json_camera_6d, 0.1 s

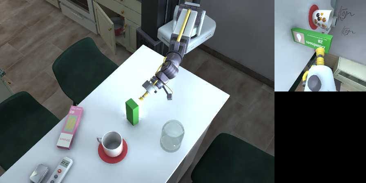R 13 40 1267, -70 71 3, -11 -7 -99, 40. Camera 1217, 0 -56 -83
{"arm": {"position": [0.013, 0.040, 1.267], "rotation": [0.703, 0.700, -0.125, -0.107, -0.069, -0.992], "gripper": 0.040}}

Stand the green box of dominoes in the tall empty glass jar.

{"arm": {"position": [0.014, 0.031, 1.254], "rotation": [0.742, 0.658, -0.131, -0.222, 0.056, -0.973], "gripper": 0.040}}
